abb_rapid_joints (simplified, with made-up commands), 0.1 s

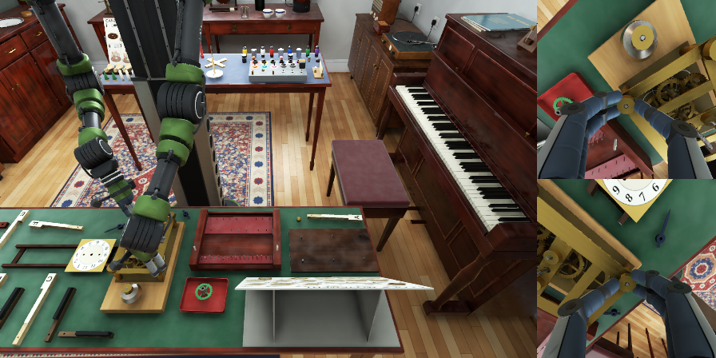R joints -24 -13 100 18 -51 151, 391 -54 906, -2 -1 -100, -69 -73 2, 15, tips 0 -17 145, 12 14 146, -12 15 146. L joints -10 33 39 34 -93 55, 582 67 905, 1 0 -100, -65 -76 -1, 15, tips 0 18 145, 12 -14 145, -12 -15 146. Torso joints 817. Base. Camera 981 401 1655, -71 0 -71, 1 100 -1
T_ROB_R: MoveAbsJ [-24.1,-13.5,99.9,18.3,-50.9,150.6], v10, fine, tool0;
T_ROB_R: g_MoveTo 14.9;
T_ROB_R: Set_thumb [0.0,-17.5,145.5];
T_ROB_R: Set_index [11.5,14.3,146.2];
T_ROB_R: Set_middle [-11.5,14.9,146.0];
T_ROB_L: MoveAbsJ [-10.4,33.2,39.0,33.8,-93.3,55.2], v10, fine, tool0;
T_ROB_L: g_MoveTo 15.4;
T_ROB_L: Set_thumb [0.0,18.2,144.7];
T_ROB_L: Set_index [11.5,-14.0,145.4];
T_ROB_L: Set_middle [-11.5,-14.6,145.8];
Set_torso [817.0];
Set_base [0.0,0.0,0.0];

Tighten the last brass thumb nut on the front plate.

T_ROB_R: MoveAbsJ [-27.0,-14.5,100.6,6.4,-46.5,169.6], v500, fine, tool0;
T_ROB_R: g_MoveTo 12.9;
T_ROB_R: Set_index [11.5,14.8,146.2];
T_ROB_R: Set_middle [-11.5,15.4,146.0];
T_ROB_L: MoveAbsJ [-11.2,38.1,30.3,28.9,-96.6,44.1], v400, fine, tool0;
T_ROB_L: g_MoveTo 13.4;
T_ROB_L: Set_middle [-11.5,-15.1,145.8];
